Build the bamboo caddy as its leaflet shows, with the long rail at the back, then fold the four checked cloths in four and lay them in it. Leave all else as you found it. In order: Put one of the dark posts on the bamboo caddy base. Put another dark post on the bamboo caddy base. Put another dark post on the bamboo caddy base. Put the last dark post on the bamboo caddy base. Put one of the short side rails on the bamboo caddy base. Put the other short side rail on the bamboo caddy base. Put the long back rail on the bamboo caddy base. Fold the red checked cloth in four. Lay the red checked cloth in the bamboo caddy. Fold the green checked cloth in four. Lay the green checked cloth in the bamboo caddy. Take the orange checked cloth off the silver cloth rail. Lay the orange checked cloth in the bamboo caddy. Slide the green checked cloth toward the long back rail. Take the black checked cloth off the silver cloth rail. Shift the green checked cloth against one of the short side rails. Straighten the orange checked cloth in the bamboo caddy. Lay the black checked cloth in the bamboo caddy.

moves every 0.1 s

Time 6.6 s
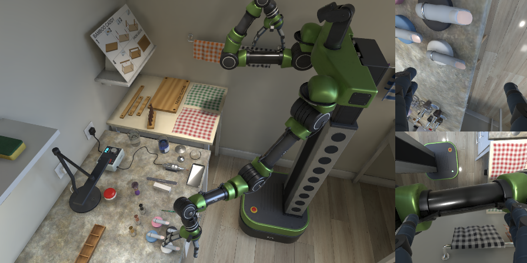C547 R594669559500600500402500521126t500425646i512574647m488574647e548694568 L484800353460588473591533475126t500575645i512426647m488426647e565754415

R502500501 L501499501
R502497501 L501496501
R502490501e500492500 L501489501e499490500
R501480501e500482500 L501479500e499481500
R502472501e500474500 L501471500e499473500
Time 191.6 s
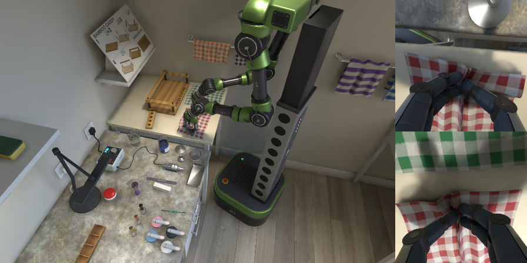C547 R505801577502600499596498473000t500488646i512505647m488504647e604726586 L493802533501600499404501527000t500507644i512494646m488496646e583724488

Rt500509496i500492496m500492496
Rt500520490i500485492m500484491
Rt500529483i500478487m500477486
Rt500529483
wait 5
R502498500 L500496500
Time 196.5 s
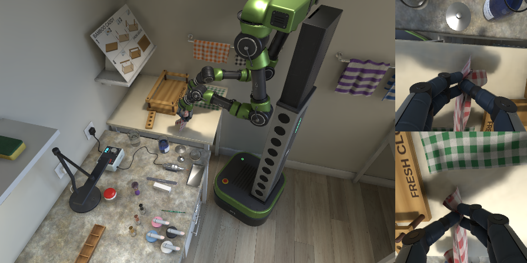C547 R497778579491600503596510473000t500490644i512503646m488502646e605726586 L484778535492600503404491527000t500507644i512494646m488496646e583724488

R522516495502500509500 L522517495502500508500
R523515494502500509500 L523516494502500508500
R523515495502500509500 L524515494502500508500
R523516494502500508500 L524516494502500509500
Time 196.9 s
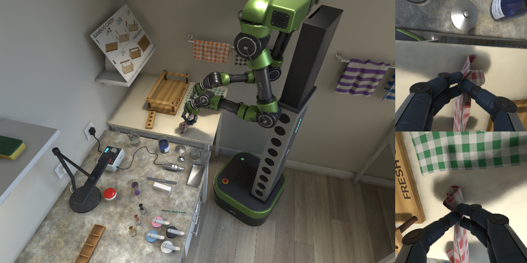C547 R504784577481598505594520473000t500490644i512503646m488502646e615728587 L491784534482598505405482527000t500507644i512494646m488496646e591721482

R522516494502500508500 L523516494502500509500
R522517494502500508500 L522517494502500509500
R522518495502500508500 L522517495502500508500
R522518495502500508500 L522518495503500508500
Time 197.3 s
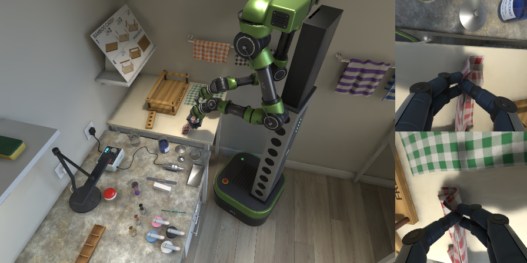C547 R510789576472596507592529473000t500490644i512503646m488502646e624728589 L498789532473596507408472526000t500507644i512494646m488496646e596717474

R521518495502500508500 L522518495502500508500
R521518495502500508500 L522519495502500508500
R520518495502500507500 L521518495502501507500
R519518496502500506500 L519517495502501507500
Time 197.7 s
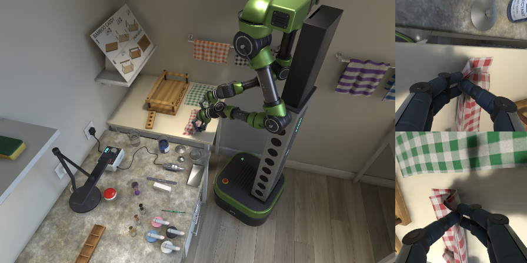C547 R515794574465593509590536474000t500490644i512503646m488502646e631728591 L503794531466594508410465525000t500507644i512495646m488496646e595714466

R516516496501499506500 L516515496502500506500
R513513497501499505500 L513513497502500505500
R510510497 L510510498
R507507499501500502500 L506506498501500502500
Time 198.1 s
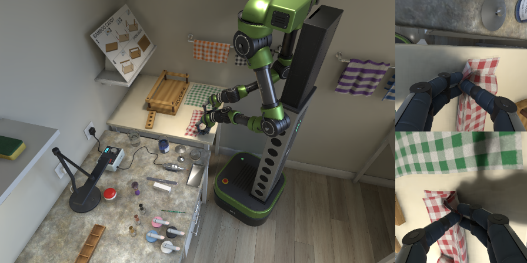C547 R520799573460591511587542475000t500490644i512503646m488502646e634728593 L508799529461591511412459525000t500507644i512495646m488496646e591712459

L503503499
hold
L501500500
hold
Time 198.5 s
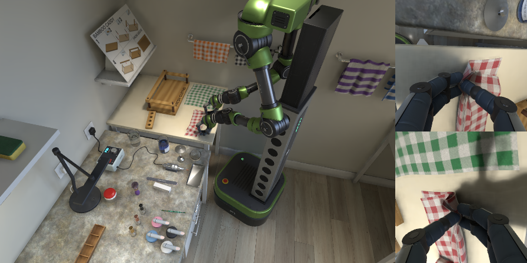C547 R521800573459590511587543475000t500490644i512503646m488502646e635728593 L509800529460591511413458525000t500507644i512495646m488496646e589712458

hold
R502499500499500500500i500479488m500478488 Lt500474484m500521488
R503498499t500520490i500486492m500485492 L501498499500500501500t500481489i500515493m500515492
R504497499t500506498i500500498m500500498 L502497499t500496497i500502498m500501498
R503497499t500498501i500508500m500508500 L503497499t500504501i500495501m500494501
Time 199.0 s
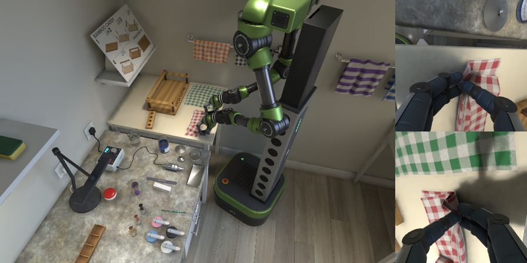C547 R522800573459590511587543475000t500490644i512503646m488503646e635728593 L509800529459591511413458525000t500508644i512494646m488495646e589712457

R503497499t500491501i500515500m500515500 L503497500t500511502i500488501m500487501
R503496499t500494502i500510501m500511501 L503497500t500509502i500491501m500491501
R504496499t500491501i500511501m500511501 L503496500t500510501i500490500m500490500
R504495500500500499500t500496500i500505500m500505500 L504495499t500503500i500497500m500497500
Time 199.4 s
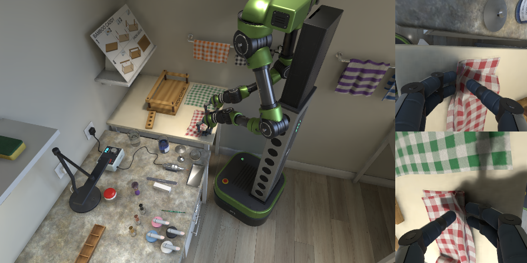C547 R523799572459590510587543475017t500483646i512516647m488517647e636728594 L510799529459590511413457525017t500518646i512484647m488484647e588711456

R505495499t500494500i500506500m500506500 L505494499499500499500t500506500i500494500m500494500
R505493499499500498500i500503500m500503500 L506493499499500498500t500503500i500496500m500496500
R506492499499501496500t500495500i500505500m500504500 L506491498499500496500t500505500i500495500m500494500
R506489499498501495500t500496500m500504500 L507489498499500495500m500497500
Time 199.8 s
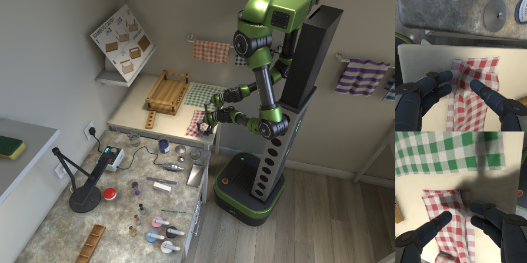C547 R524797572460591510588541475027t500478646i512521647m488521647e637727594 L511797528460591510413458525026t500522646i512479647m488479647e587710454

R505485499498500492500t500496500i500504500m500504500 L506486499498500492500t500504500i500496500m500496500
R504482499497500490500t500497500i500504500m500504500 L504482499497500490500m500497500
R501478500497500488500t500497500i500504500m500504500 L501478500496500488500t500504500i500496500m500496500
R499476500496500486500t500496500i500504500m500504500 L498475501496500486500
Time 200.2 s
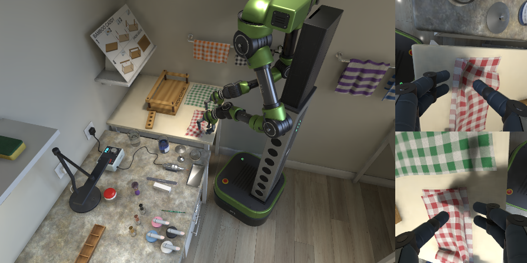C547 R525793572468594508590533473036t500473646i512526647m488526647e637727594 L513793528468594508409467526035t500526646i512475647m488475647e593709455

R496475501496499486500i500503500m500503500 L496475502497500486500t500504500i500496500m500496500
R495477501496499486500t500496500i500503500m500503500 L494477503497500487500
R494480501497499488500t500497500i500503500m500503500 L493480503497500488500t500504500i500496500m500496500
R494484501497500489500 L494484503497501490500
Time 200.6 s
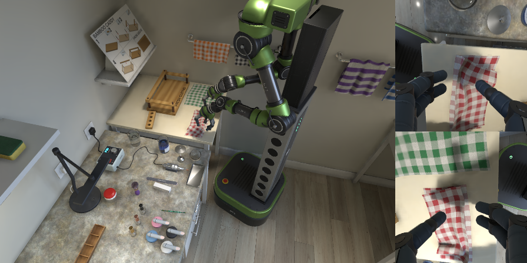C547 R525786572482598504594519473044t500469646i512530647m488530647e632728591 L512786528482598504405481526043t500531646i512471647m488471647e599711464

L496490502498501493500
Ri500501500
L500498500i500499500
L501499500500500499500
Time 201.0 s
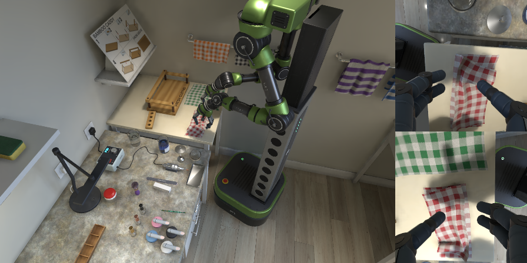C547 R523783572490599502596511472047t500467646i512532647m488531647e629728590 L511783528489599502404489527047t500533646i512469647m488469647e599713468

L501499500
hold
hold
R496502501500500498500 L497502502500499498500
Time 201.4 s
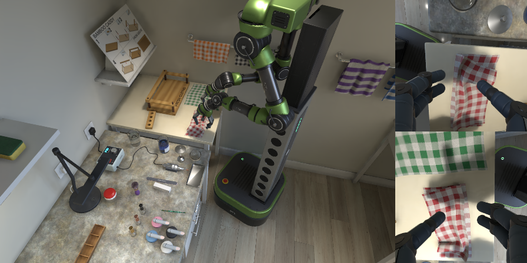C547 R524783572490599502595510472047t500467646i512532647m488531647e629728590 L511783528490599503404489527047t500533646i512468647m488468647e599713468

R491505502499500496500i500499500 L493505505499498497500t500499500i500501500
R484509504499500493500 L487509508498496494500
R479512505498500491500t500501500m500499500 L483512511498495492500m500501500
R476514505498500490500 L480514512498494490500
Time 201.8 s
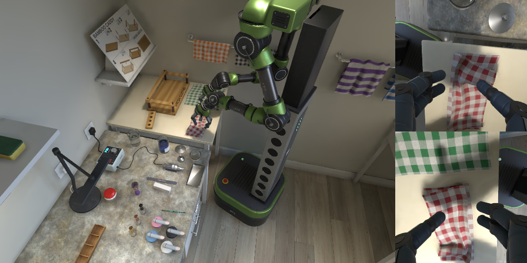C547 R520785573496600501596505472047t500468646i512531647m488531647e623728589 L508785530495600501403495524046t500532646i512469647m488469647e595716473

R475515505497499489500 L480514513497494489500t500498500
R475516505497499490500t500501500i500499500m500499500 L480515513497494489500t500499500i500501500
R477517505498500490500 L481516512497495490500
R483519504498500491500 L485519510498496491500
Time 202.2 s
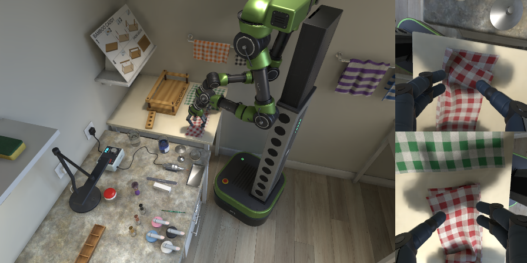C547 R512790574507600498596493473045t500469646i512531647m488530647e610727586 L502790534506600498402506518045t500531646i512469647m488469647e586722482

R489519503498500492500 L489520507498497492500
R494518502 L494519505498498494500
R497514501499500496500 L497515503499499496500
R499509500 L499510502
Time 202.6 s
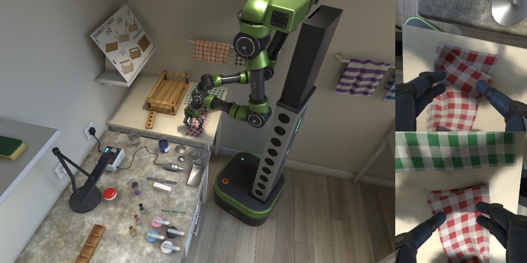C547 R509796575515599496595485473045t500469646i512530647m488530647e602725586 L499796536514599496402514515045t500531646i512470647m488469647e579725488

L500505501500500499500
hold
R501500500 L501500500
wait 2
L501500500
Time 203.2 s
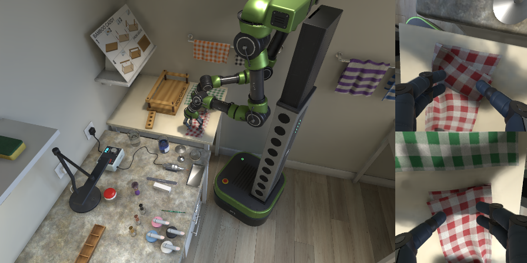C547 R509797575516599496595484473045t500469646i512530647m488530647e601725585 L499797536515599496402515515045t500531646i512470647m488469647e578725488

L501502500
L501504500
L501505500
L501505500
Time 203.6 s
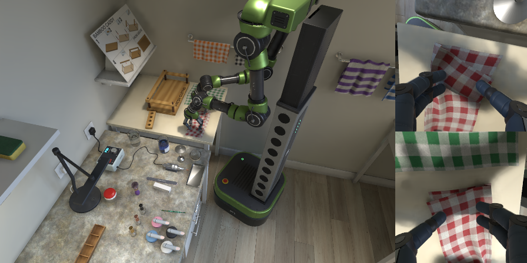C547 R509797575516599496595484473045t500469646i512530647m488530647e601725585 L499798536515599496402515515045t500531646i512470647m488469647e578725488

L501505500
L501505500
L501505500
L501504500
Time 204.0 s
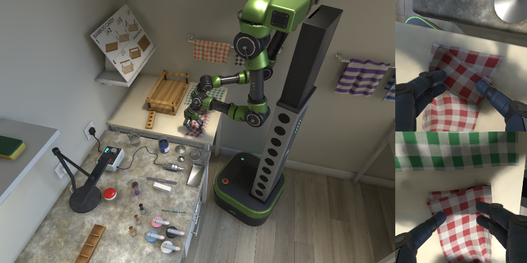C547 R509797575516599496595484473045t500469646i512530647m488530647e601725585 L499800536515599496402515515045t500531646i512470647m488469647e578725489

L502504499
L502499500t500501500
hold
hold
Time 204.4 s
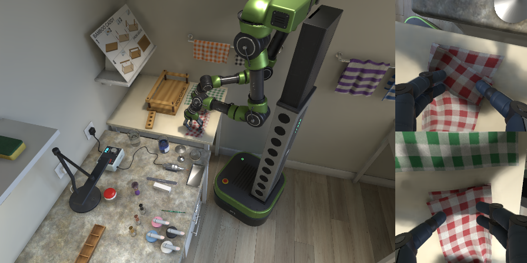C547 R509797575516599496595484473045t500469646i512530647m488530647e601725585 L499800536515599496402515515045t500531646i512470647m488469647e578725488

Lt500501500
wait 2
L501500499
L500500498
L499500496
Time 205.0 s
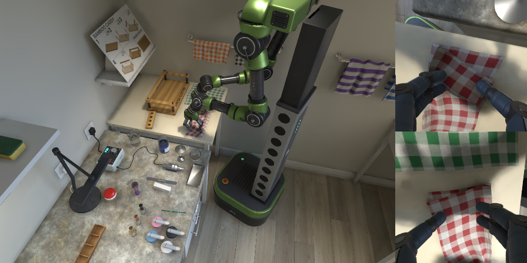C547 R509797575516599496595484473045t500469646i512530647m488530647e601725585 L499800536515599496402515515045t500531645i512470647m488469647e578725488

L498500494
L498500492
L497500491
L497500491
